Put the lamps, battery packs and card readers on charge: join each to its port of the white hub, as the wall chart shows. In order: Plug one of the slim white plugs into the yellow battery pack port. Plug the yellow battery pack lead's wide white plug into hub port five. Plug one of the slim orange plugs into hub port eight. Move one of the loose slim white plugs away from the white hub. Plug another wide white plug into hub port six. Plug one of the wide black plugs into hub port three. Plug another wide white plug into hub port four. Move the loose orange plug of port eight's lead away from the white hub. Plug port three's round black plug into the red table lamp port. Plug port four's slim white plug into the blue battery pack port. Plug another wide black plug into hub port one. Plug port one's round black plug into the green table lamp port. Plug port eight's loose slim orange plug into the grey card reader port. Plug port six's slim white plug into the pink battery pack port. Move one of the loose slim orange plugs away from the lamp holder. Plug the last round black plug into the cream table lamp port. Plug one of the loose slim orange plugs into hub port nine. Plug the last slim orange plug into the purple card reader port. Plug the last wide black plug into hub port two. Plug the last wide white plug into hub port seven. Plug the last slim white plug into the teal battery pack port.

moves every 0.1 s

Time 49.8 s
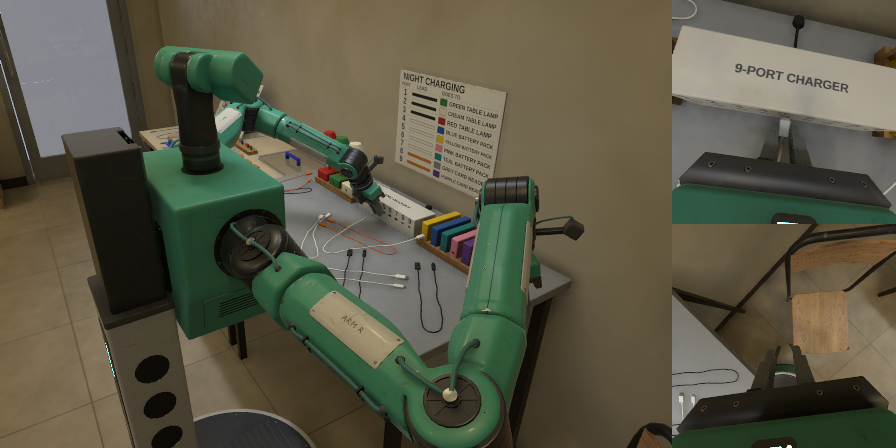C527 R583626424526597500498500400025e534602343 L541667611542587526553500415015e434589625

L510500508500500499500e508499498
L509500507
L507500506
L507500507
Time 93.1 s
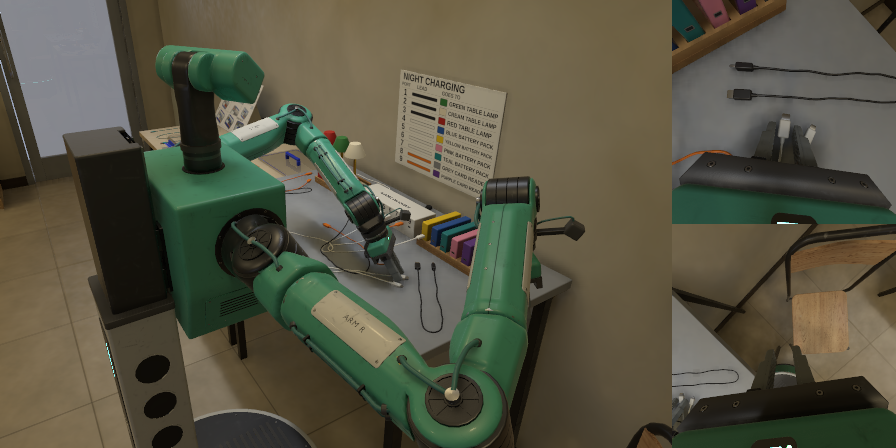C527 R584626424526597500497500400025e534602343 L548676528549586487475500403025e472593606

L500502500
hold
hold
L499501500500500500497
L499500500500501500475
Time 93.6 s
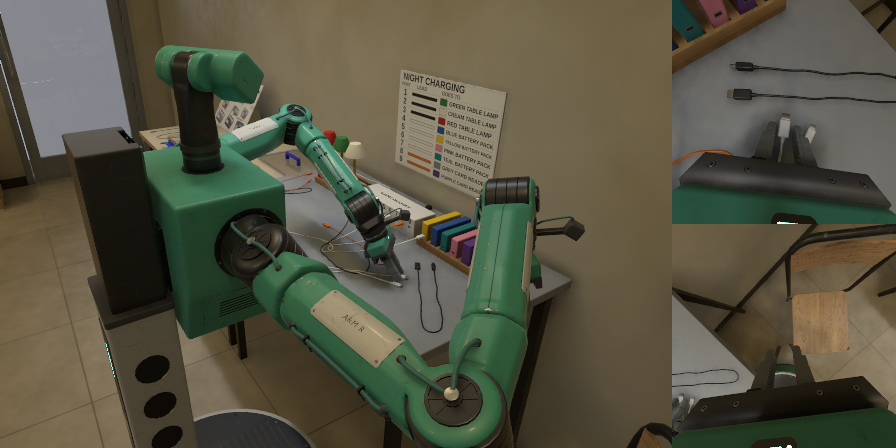C527 R584626424526597500497500400025e534602343 L548676528549586488475500403016e472593606

L499499500
hold
hold
hold
L498495500
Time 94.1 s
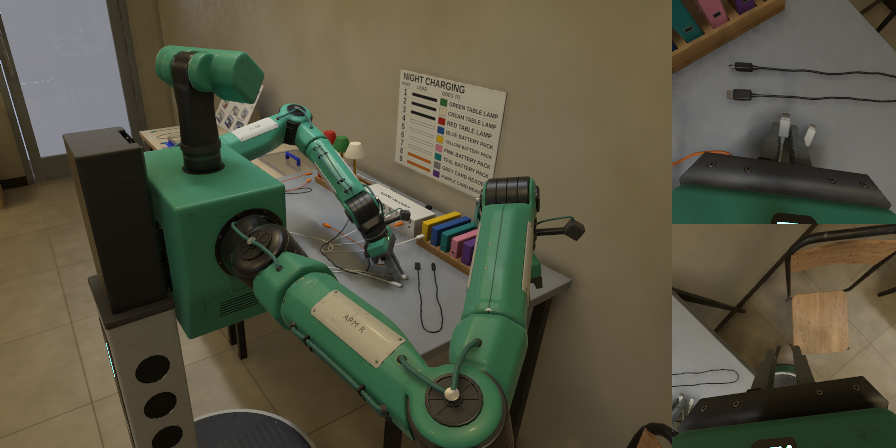C527 R584626424526597500497500400025e534602343 L548676528549586487474500403015e472593606

L497490501
L495479503
L493471505500499500500
L490467513500496500500e484477507
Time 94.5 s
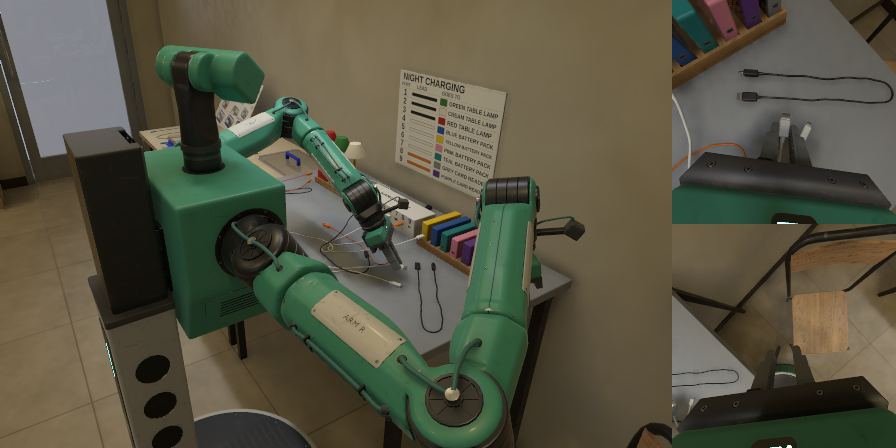C527 R584626424526597500497500400025e534602343 L546667529549586488475500403015e469588607

L488469523500494500500e477478511
L487477536499490500500e470484515
L486486547499486500500
L485494556500483500500
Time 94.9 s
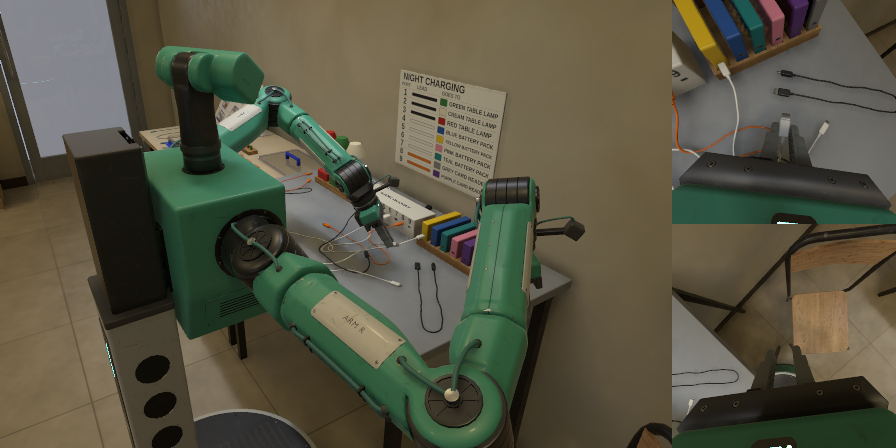C527 R584626424525597500497500400025e534602343 L542658546550586495492499400015e457582614

L484497560500483500500
L484499561500483500500e462502516
L484499560500482500500e464501513
L483499560501482500500e465502511
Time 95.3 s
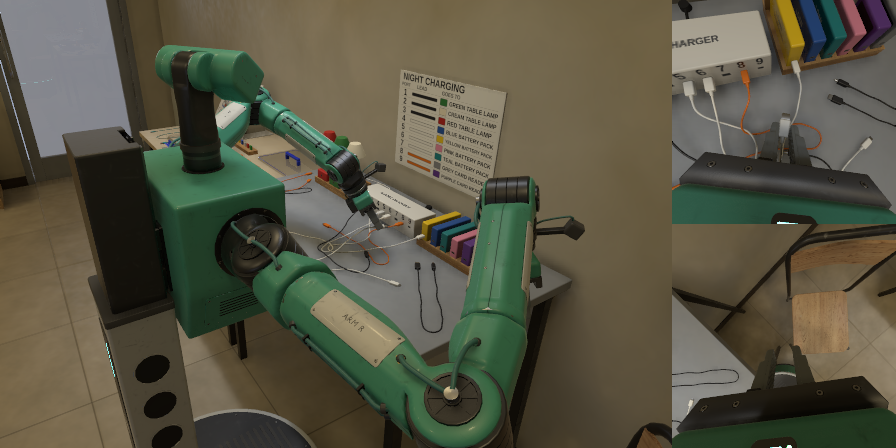C527 R584626424526597500498500400025e534602342 L536658571550586507517499401015e441582622

L483500561500482501500e465504510
L483500562500482500500e467504508
L484500560500482500500e471504506
L486502555500484500500e478505504
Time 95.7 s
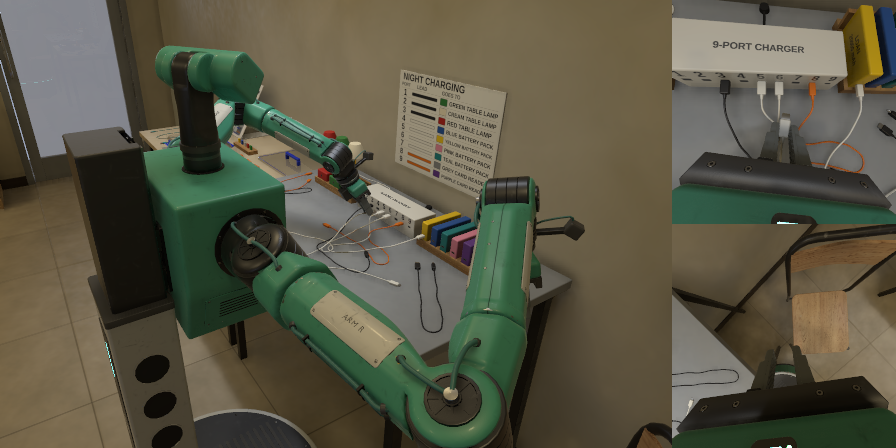C527 R583626424526597500498500400025e534602342 L531658596546586519541498409015e426584626

L490505548500486500500
L495511537501490500500
L500514526501493500500
L504514514
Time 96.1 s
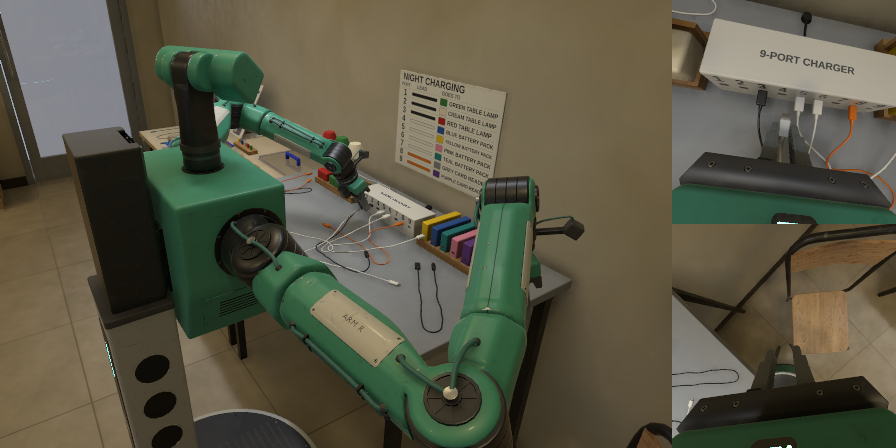C527 R584626424526597500497500400025e534602342 L530663611543586526553499415015e422587627

L504511507
L502507502500500500500
L501503501
hold
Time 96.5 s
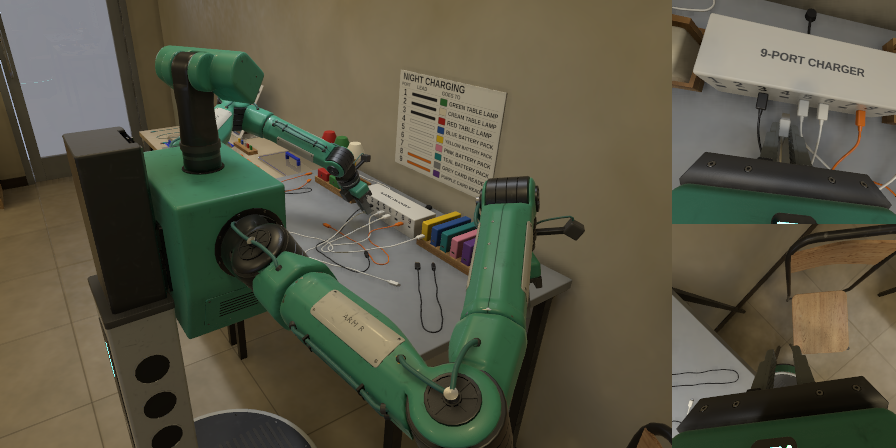C527 R584626424526597500498500400025e534602342 L531666612543587526553499415015e424589627

hold
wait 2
L501500504
L504501508
L506502510
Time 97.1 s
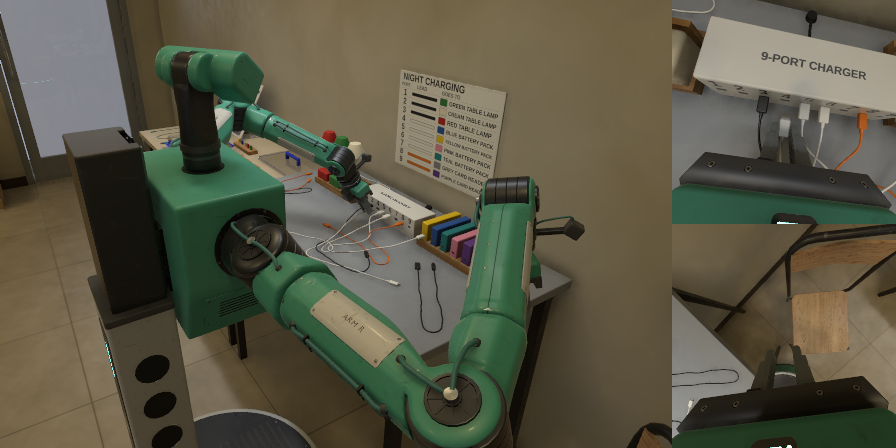C527 R584626424526597500497500400025e534602342 L532667613543587526553499415015e424589627

L507501510
L507500508e510498498
L507500506
L507499504
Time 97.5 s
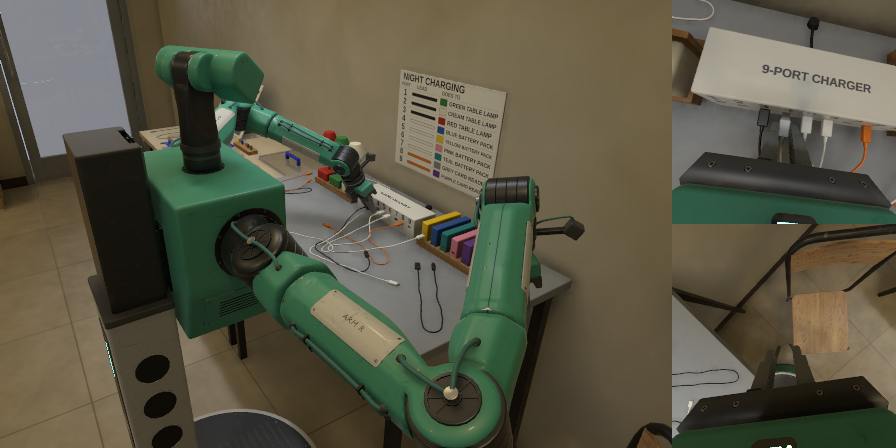C527 R584626424526597500497500400025e534602342 L536667617543587526553499415015e427589626

L507499505
L508499506
L510499507501500499500
L509499507
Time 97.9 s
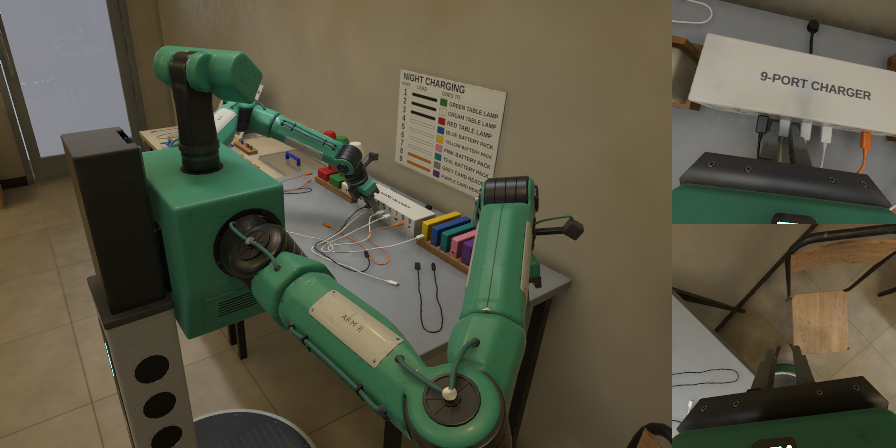C527 R583626424526597500498500400025e534602343 L538667618542587525553499415015e429589626

L507499506
hold
hold
hold
L504499503
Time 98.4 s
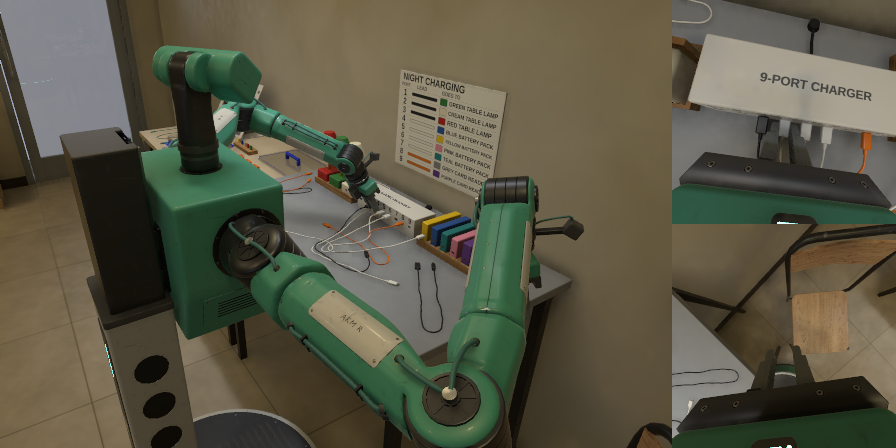C527 R583626424526597500498500400025e534602343 L538667618541588525553500415015e430589626

L501499501
L499499500
L498499499
hold
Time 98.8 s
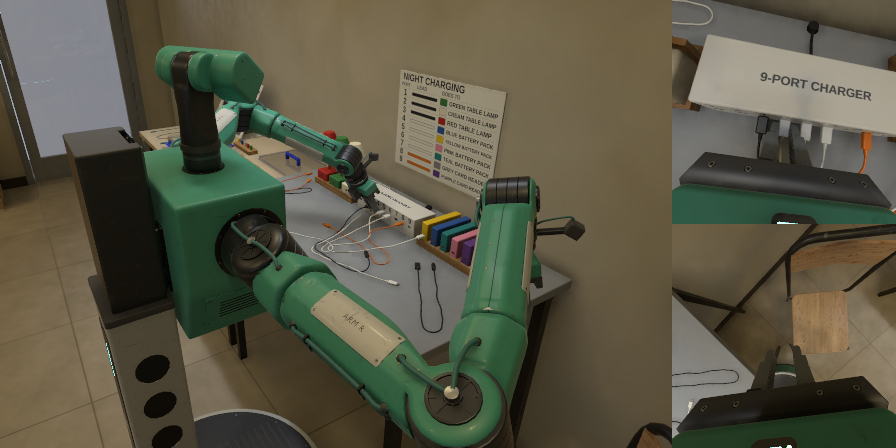C527 R584626424525597500497500400025e534602343 L538667618543587526553500415015e429589626

hold
L499499499500500500510
L498499499500500500507
L498498499
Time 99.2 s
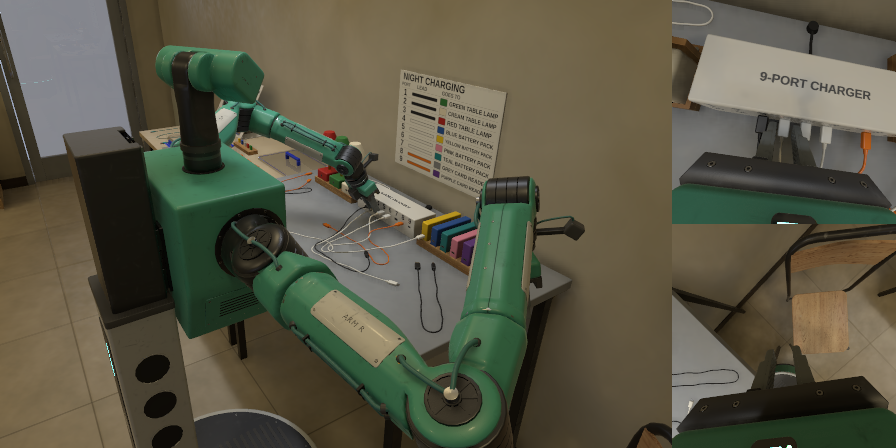C527 R584626424526597500497500400025e534602342 L538667618543586526553500415022e428589626

L498495499
L497490498
L493484497500497500500
L488479496499493500500e495490499
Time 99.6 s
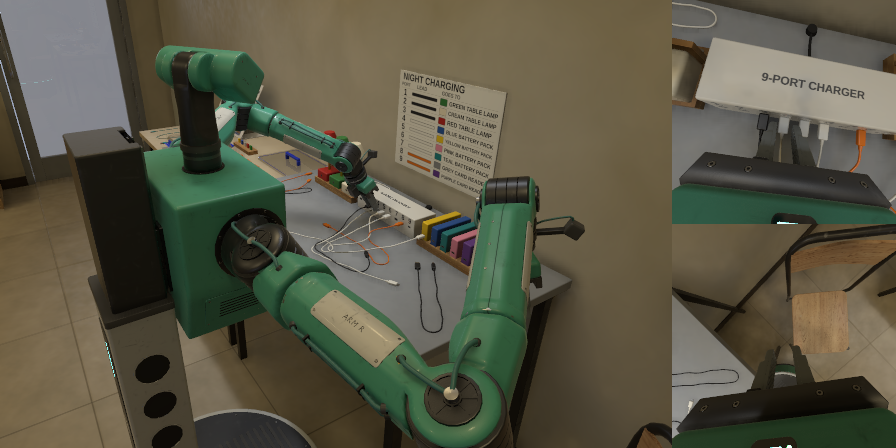C527 R584626424526597500497500400025e534602342 L536664617542587527555500416022e427588626

L483480494499485501500e498487498
L478485493499478502500e501489498
L475492493498470502500e508492497
L473496493497466502500e510494497
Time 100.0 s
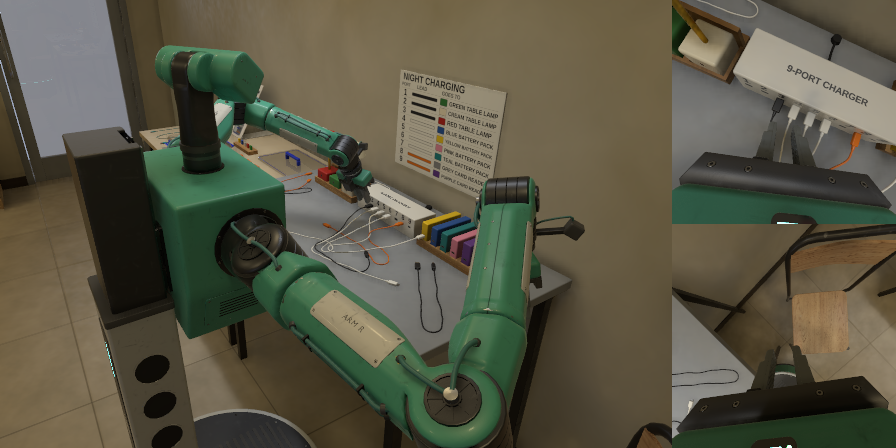C527 R584626424526597500497500400025e534602342 L528657615531588536577499436022e426583626

L472500492497464502500e512496497
L472500492497462502500e511498498
L472500492497462501500e510499498
L471501491496462501503e509500498
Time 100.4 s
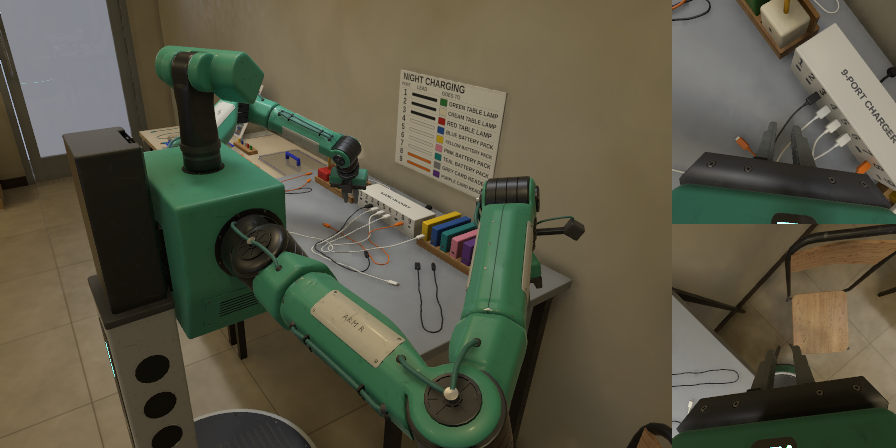C527 R584626424526597500497500400025e534602343 L517657612508590542599499484022e430582625

L472501490496463500500e505501499
L473501490496463500500e503503500
L473501489496464500500e499504501
L474502490497465499500e495504502
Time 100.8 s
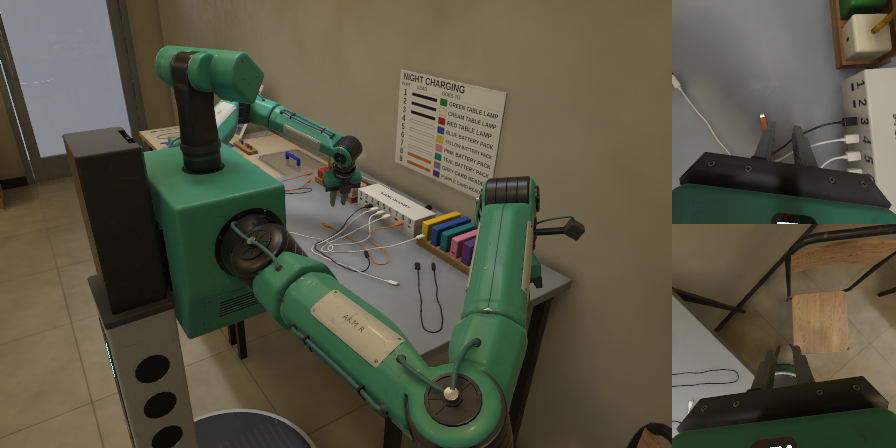C527 R584626424526597500497500400025e534602342 L506658608487593535593499537025e430583625

L478505491498470499500
L482509493498476499500
L488511495498484499500
L493511497499491499500
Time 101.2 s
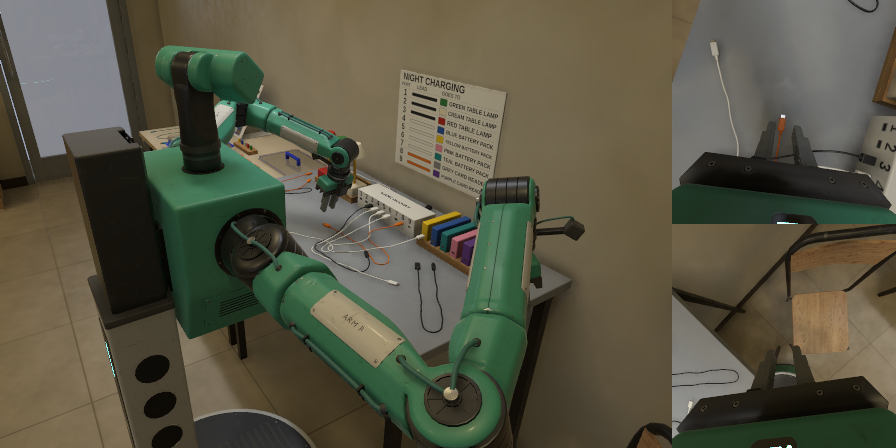C527 R584626424526597500497500400025e534602342 L498662605477594526574500567025e427586626

L497507499
L499503500500499500500
L499501500
hold
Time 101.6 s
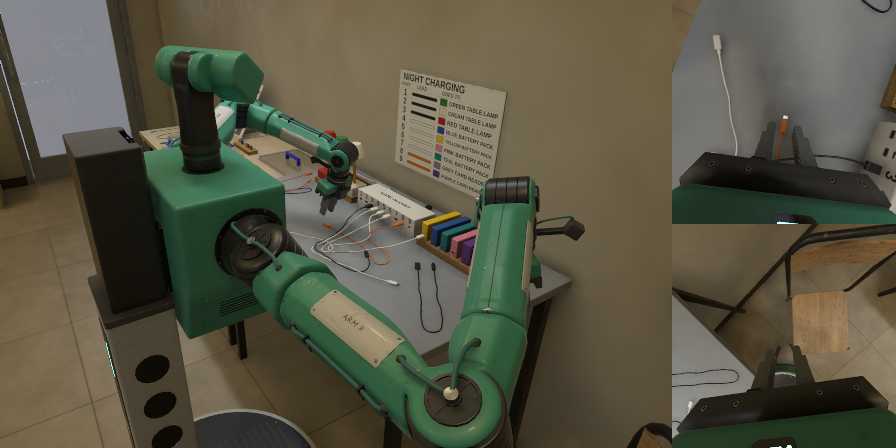C527 R584626424526597500497500400025e534602342 L498664605477594525572500569025e427587626

hold
hold
L500506500500502500500
L501513500500503500500
L502521500500503501500
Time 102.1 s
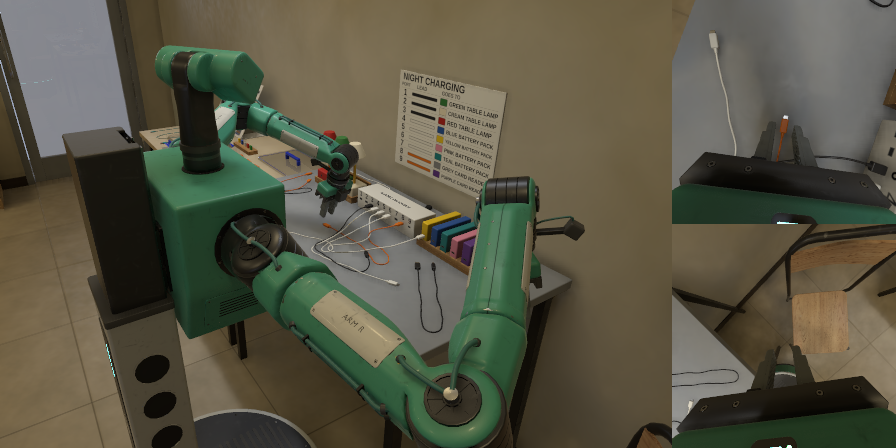C527 R584626424526597500497500400025e534602342 L498667605477594525573500568025e428588626

L501525500e511508499
L500522500500501500500
L500515500
L499508500
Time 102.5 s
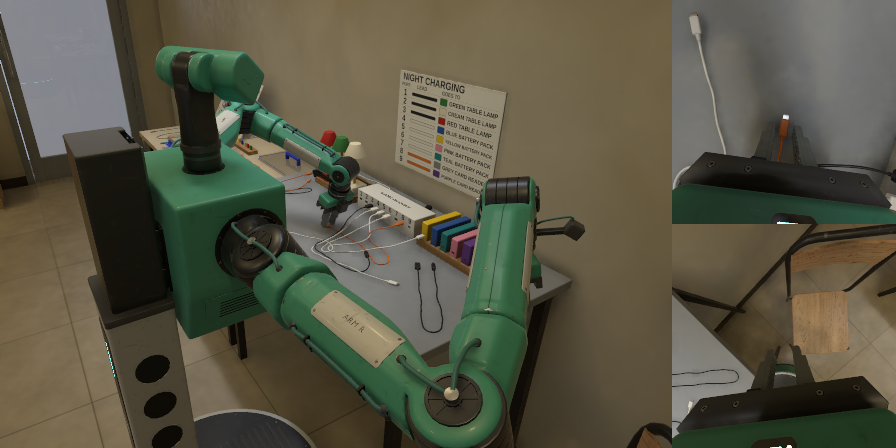C527 R584626424526597500497500400025e534602343 L499676605477594526575500567025e431591626

L499504500
hold
hold
hold
L499501500500500500495
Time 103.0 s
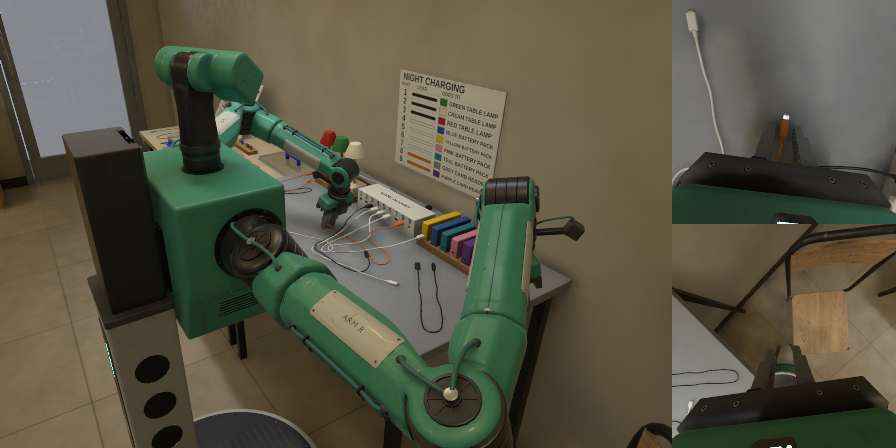C527 R584626424526597500497500400025e534602343 L499676605477594526575500567025e431592626

L499500500500500500475
hold
hold
hold
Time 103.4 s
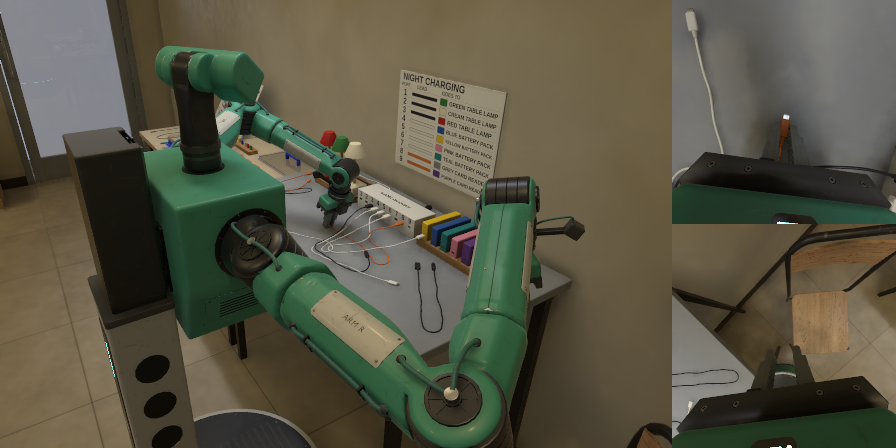C527 R584626424526597500497500400025e534602343 L499676605477594526575500567012e431592626

L498499499
L497495499
L495490497500501500500
L487486494500504500500
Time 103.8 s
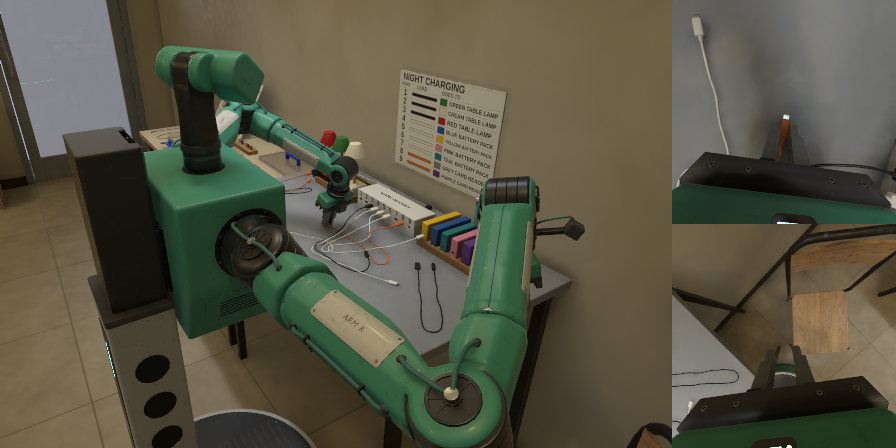C527 R584626424526597500497500400025e534602343 L498674604477594526575500566012e430591626

L478484490500506500500
L469486484500507500500
L464489478500508500500e474496503
L463494472500509500500e480496501
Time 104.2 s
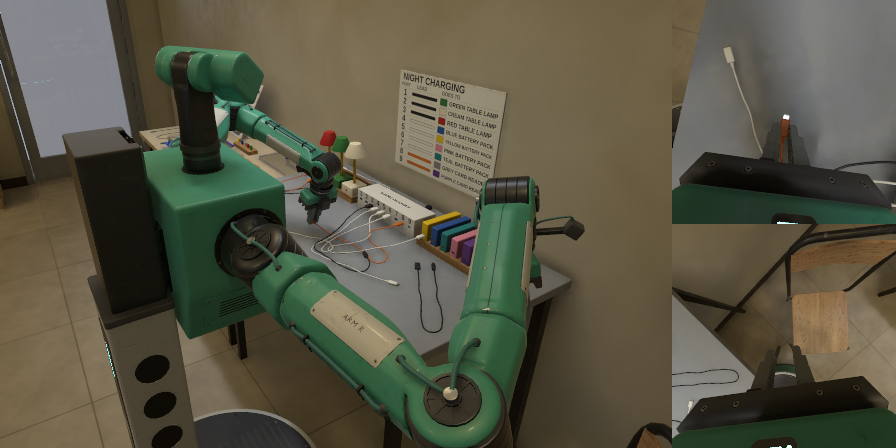C527 R583626424526597500497500400025e534602342 L485669597481594529582499557012e421589627

L464497467499508500500e486498500
L469500465499506501500
L473503467499505501500
L480509474500504500500
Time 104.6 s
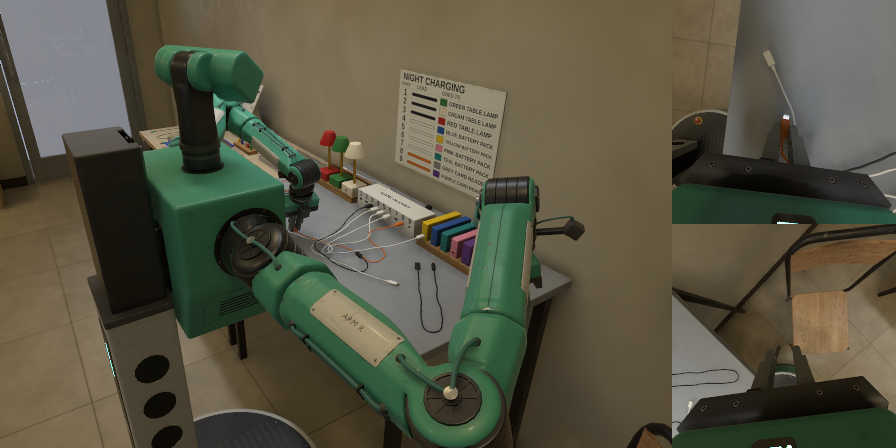C527 R584626424526597500497500400025e534602342 L472670583483594530587500549012e417589628

L486512482500503500500
L492514491
L496512496
L498509499
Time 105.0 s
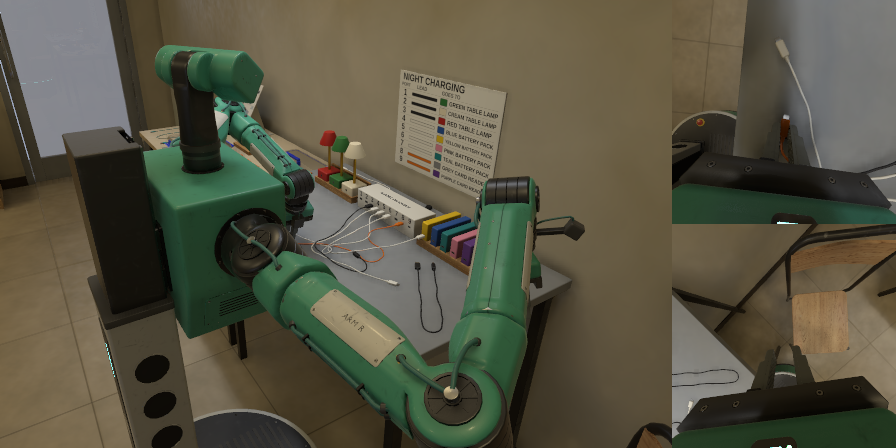C527 R584626424525597500497500400025e534602343 L469675580483594530588500547012e419592628

hold
L499501500
hold
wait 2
L499499500500500500510
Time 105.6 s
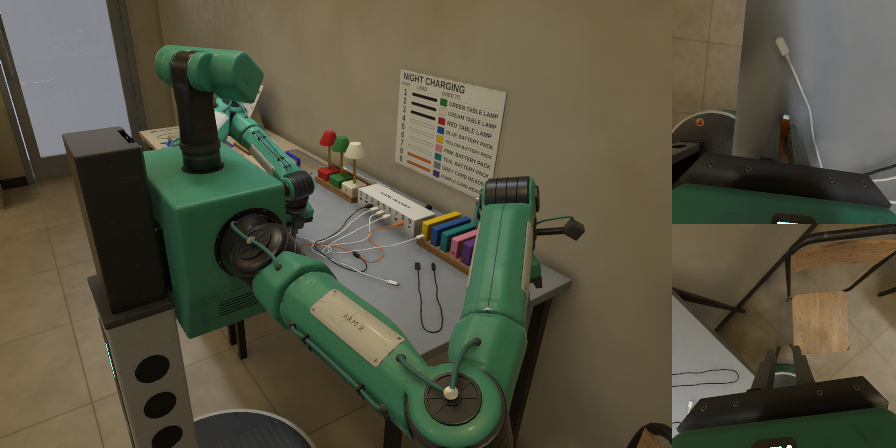C527 R584626424526597500497500400025e534602342 L469676580483594530588500547012e419593628

L499499500500500500507
hold
hold
L500498500
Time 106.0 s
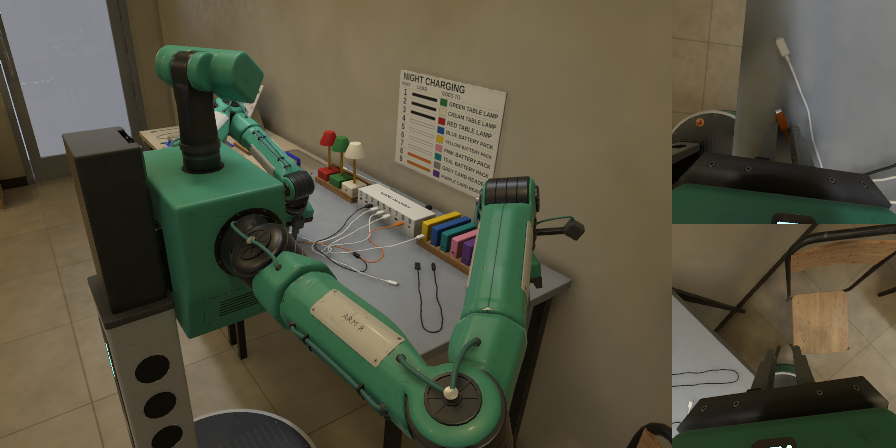C527 R584626424526597500497500400025e534602342 L469676580483594530588500547019e419593628

L500494499e502494499
L501485497
L503475495
L508469491
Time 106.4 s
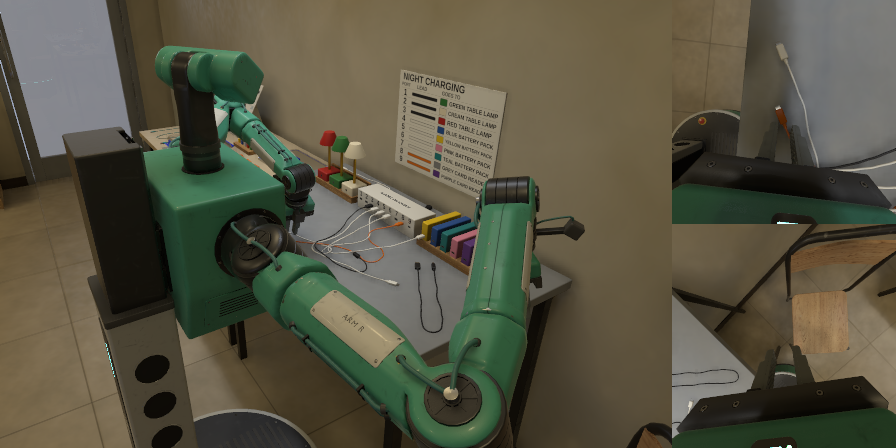C527 R584626424526597500497500400025e534602343 L471668578483594530588500547019e420589628

L515467488500501500500
L526471485e533480491
L538481482501502500500e547481488
L550490479501503500500
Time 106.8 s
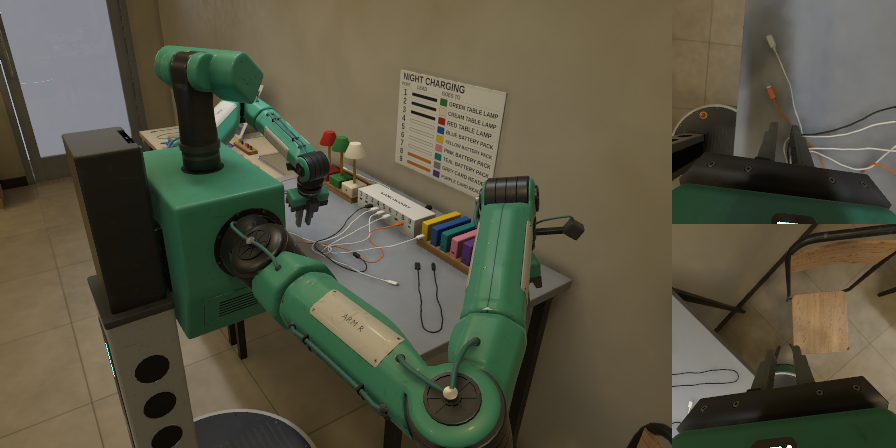C527 R584626424526597500497500400025e534602343 L483658571484594532589500545019e432582624

L557497478501504501500
L559500477501504501500
L558502478501504500500
L552504480501503500500
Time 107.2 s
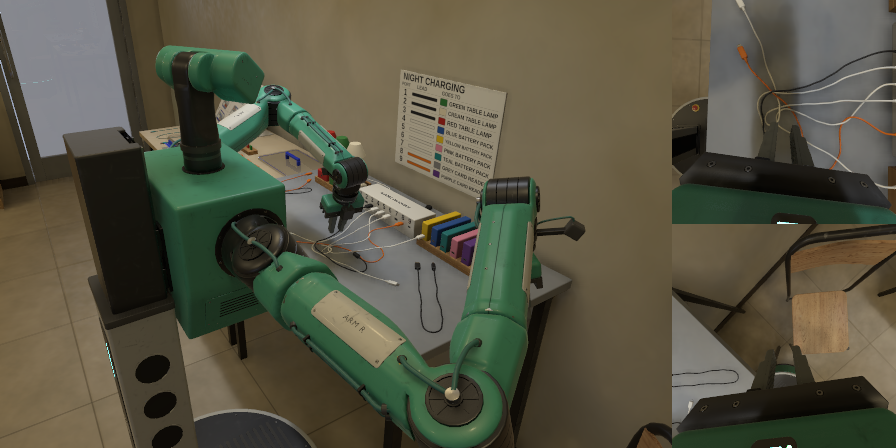C527 R584626424526597500497500400025e534602343 L508659561484593534591501541019e457581614

L544508484501503500500e541505476
L531511488e529506482
L518511494500502499500
L507509498
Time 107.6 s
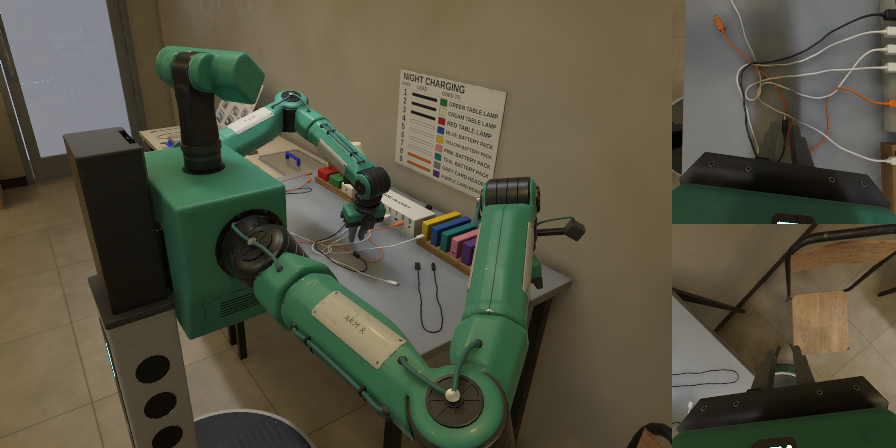C527 R584626424525597500497500400025e534602343 L519663556485592535592501538019e470583605

L501505500
L499503500
hold
hold
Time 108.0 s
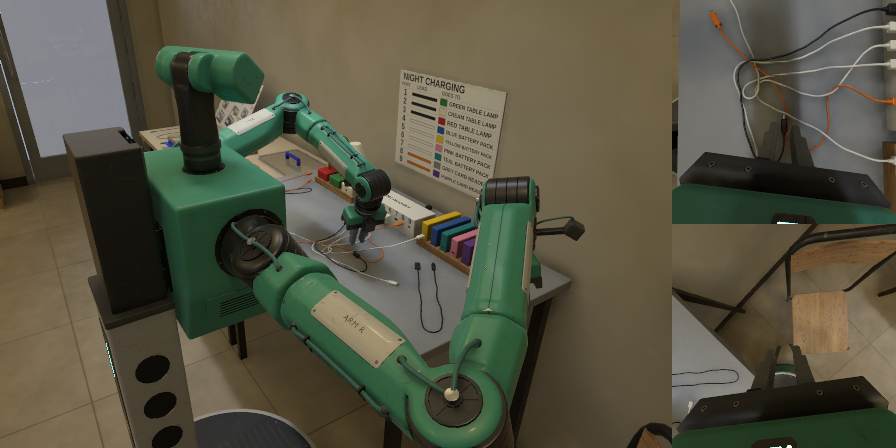C527 R584626424526597500497500400025e534602343 L520664556485593535593501538019e471584605

hold
L499505501
L499512502500501499500
L499518502500502499500
L500519501
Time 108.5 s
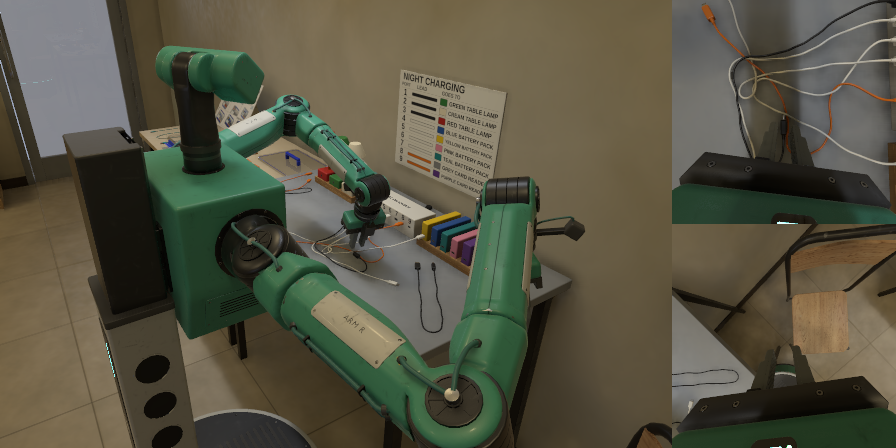C527 R584626424526597500497500400025e534602343 L520669556486593535593500537019e471587605

L500517500
L499513500
L498508500
L498504500
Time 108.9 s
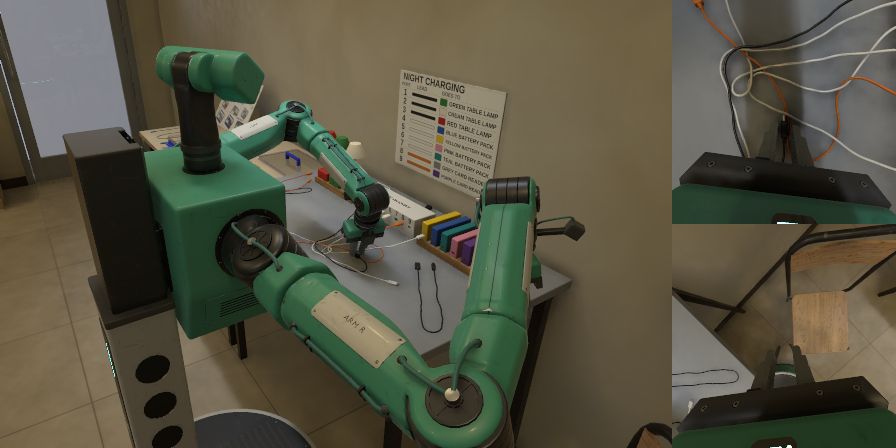C527 R584626424525597500497500400025e534602343 L520675556486593535593500536019e472591605

hold
hold
hold
L499499501500500500481
hold
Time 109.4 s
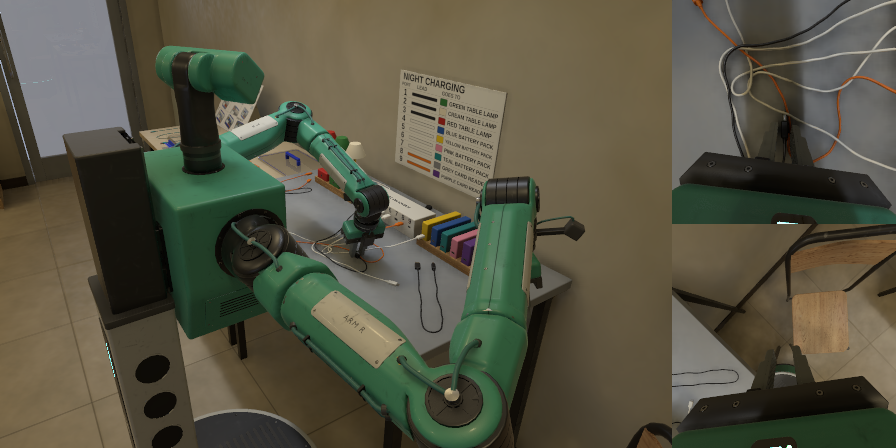C527 R584626424526597500497500400025e534602343 L520675556486593535593500536013e472591605

hold
hold
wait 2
L500493499
L500485498e501489497
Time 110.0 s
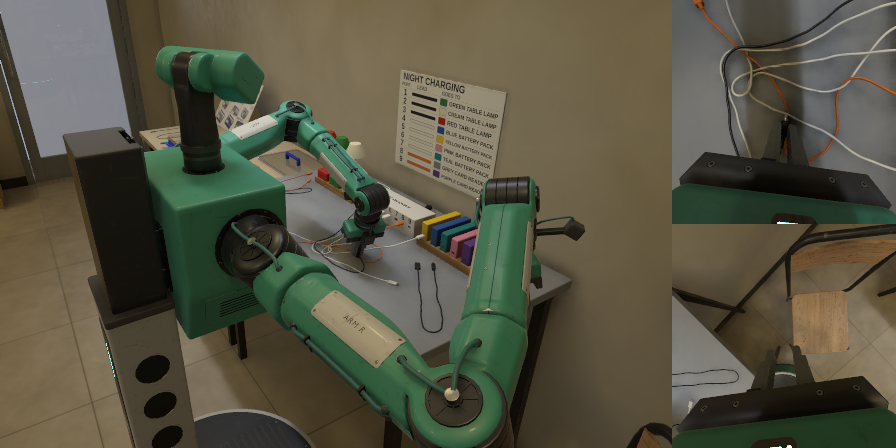C527 R584626424525597500497500400025e534602343 L520673556486593535593500536010e472591605

L499474498
L498467501500501500500
L493467511500502500500
L488472522500504500500
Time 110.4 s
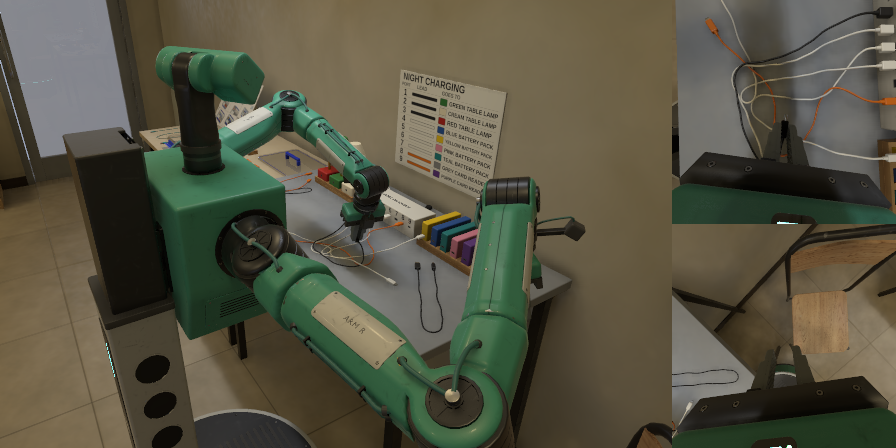C527 R584626424525597500497500400025e534602343 L519661559487593535594500534010e469583606

L481484536500505500500
L477494546500506500500e457495524
L475501551500507500500e453499524
L474502552500508500500e449501523
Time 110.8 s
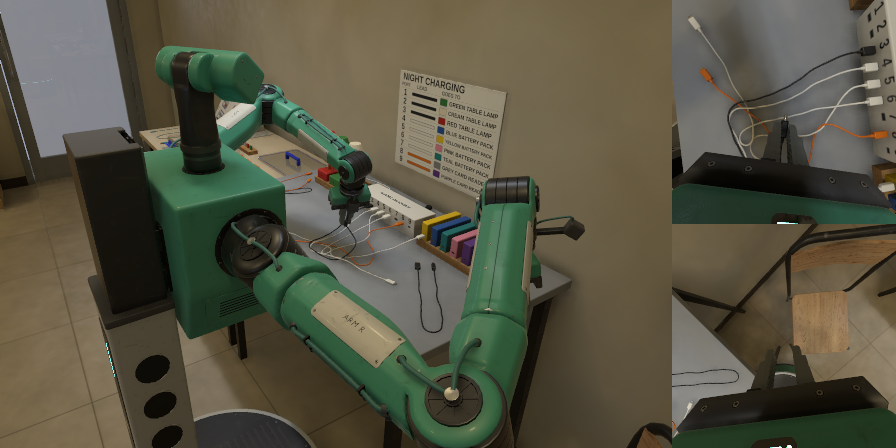C527 R584626424526597500498500400025e534602343 L511659578491593536597500525010e452581616

L474503551500508500500e449504520
L474502551501507500500
L474502551501507500500
L474502552500507500500
